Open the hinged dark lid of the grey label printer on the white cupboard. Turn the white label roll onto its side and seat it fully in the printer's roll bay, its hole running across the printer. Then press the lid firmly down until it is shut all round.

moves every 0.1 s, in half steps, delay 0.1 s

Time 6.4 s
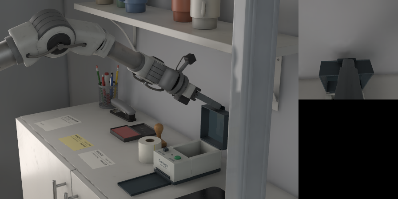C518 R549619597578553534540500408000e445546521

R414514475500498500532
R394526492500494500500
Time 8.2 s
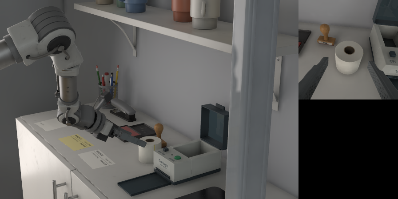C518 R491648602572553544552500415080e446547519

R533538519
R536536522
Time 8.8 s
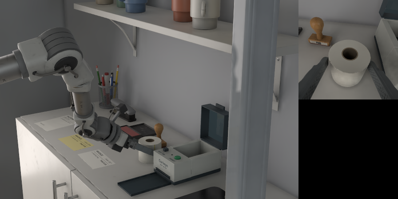C518 R501659608572553544552500415080e449560524

R505504504
hold
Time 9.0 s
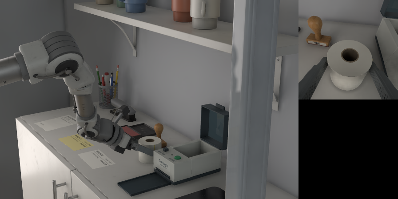C518 R502660609572553544552500415080e449562524

hold
R500500500500498500486
hold
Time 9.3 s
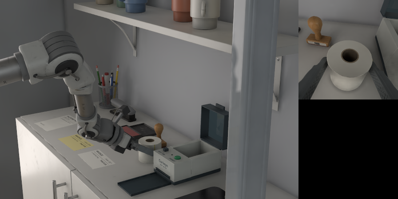C518 R502660609572553544552500415080e449562524

hold
hold
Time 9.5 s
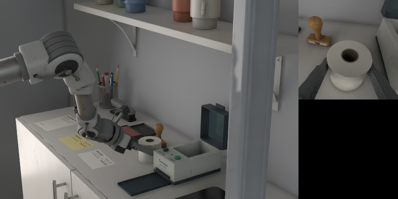C518 R502660609572553545553500415072e449562524

R500498500502502501500
R500488500502504504493
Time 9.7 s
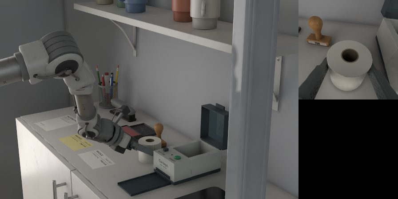C518 R502660609572553545553500415072e449562524

R498476499506508509504
R497466498509516521500
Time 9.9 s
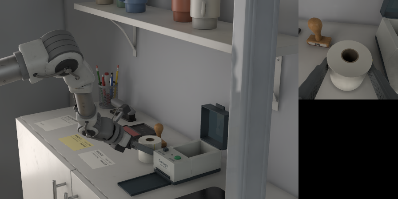C518 R502658609571554544551502414072e449561524

R494462495515526533500
R490460493519532541500
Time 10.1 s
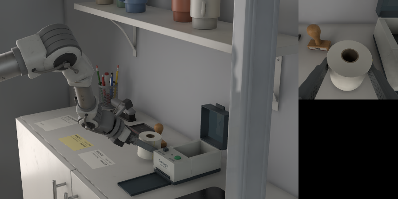C518 R502655609569559541544510411072e449558523

R487466491520536547500
R486472492521536550500e494468481
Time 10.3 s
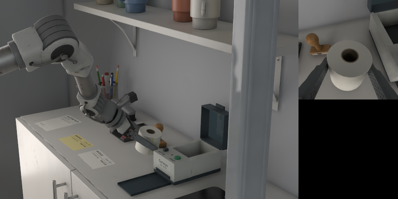C518 R500651607564567538530523408072e448552521

R486478495521536550500e500482476
R486488492521538550500e507496473
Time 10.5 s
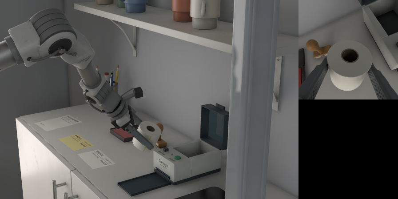C518 R499648607555576535512535407072e447548519

R485494494522538551500e515510466
R483500493522538551500
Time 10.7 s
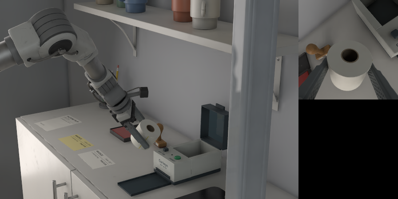C518 R497647606546582534491542410072e447548516

R484506491522538548500
R485508494523538549500
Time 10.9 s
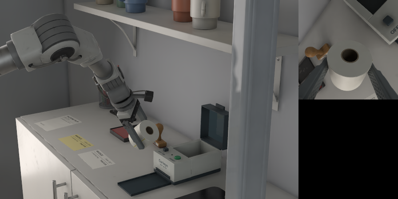C518 R495647605532588536466546418072e450552511

R485512494522538551500
R486514495522536551500
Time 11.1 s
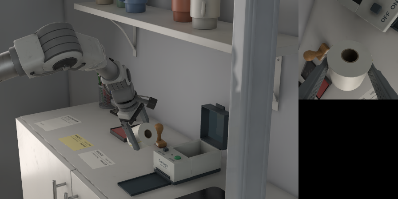C518 R494648605524589539451546426072e452554508

R487518498521536550500
R490526497520536547500
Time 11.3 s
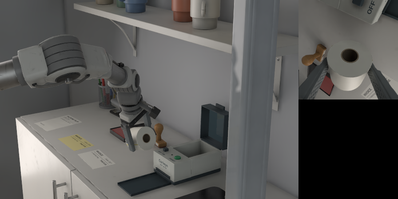C518 R493650604512589544433540437072e454559504

R491532499520534544500
R494530498517526535500
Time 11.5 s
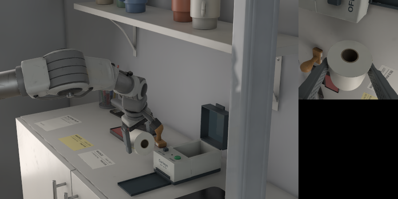C518 R491654604501586551417529453072e457569499

R496528499511518525500
R497524500505510514500
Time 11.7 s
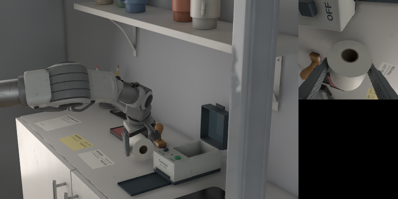C518 R491656604497584554412524459072e457572498

R499520502
R500510500
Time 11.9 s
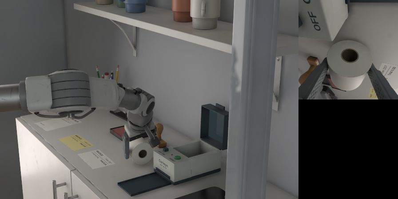C518 R491659604496583555410520462072e458576497

hold
hold
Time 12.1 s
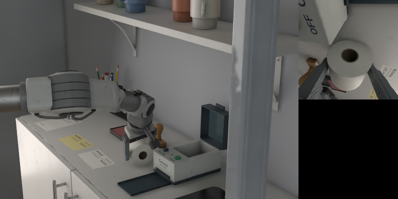C518 R491660604496583555410521462072e458577497

hold
R500500500500500500510
hold
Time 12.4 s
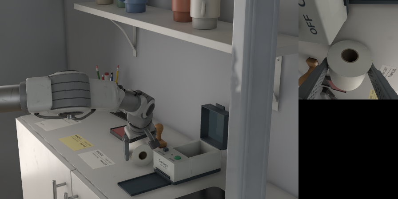C518 R491660604496583555410521462072e458576497

hold
hold
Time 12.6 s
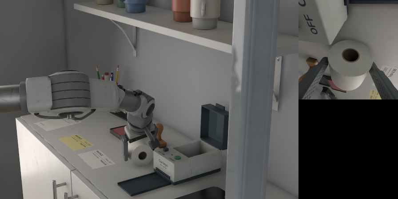C518 R491660604496583555410521462080e458576497

R499494494
R501480486
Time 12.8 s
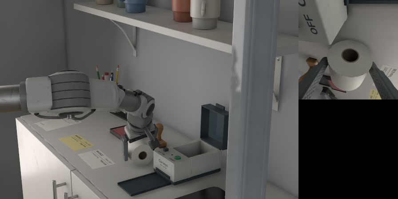C518 R491660604496583555410521462080e458576497

R503458472501498498500e501480468
R503440462498496496500
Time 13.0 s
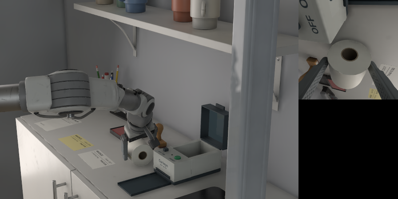C518 R491658603496583555410521462080e458575496

R499438467491488486500
R495450486481472469500
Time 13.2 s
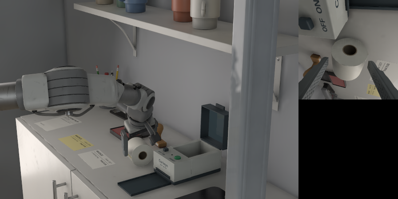C518 R491650598497584554411523460080e457567491

R492462501476462455500
R490468507474458451500
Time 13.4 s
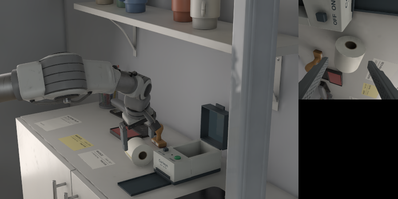C518 R491646597501587549418528451080e456563492

R490468510473458453500
R493472510473460453500
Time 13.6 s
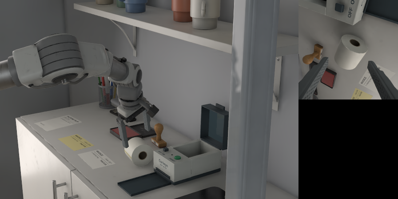C518 R490642598510590542433537436080e454555497

R494476508474460451500e471444546
R495482506474458451500e471452543
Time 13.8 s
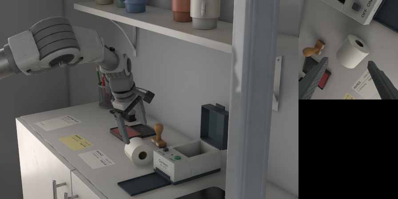C518 R489639599520592535450540423080e450548502

R498490506473458453500e470458545
R498494506472458450500e469462546
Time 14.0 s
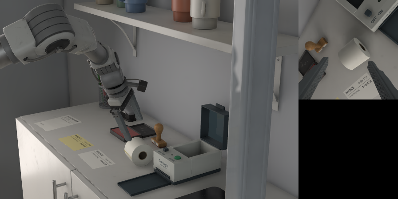C518 R488637599532590530470539413080e447543506

R499502504474460451500
R500510503474460451500
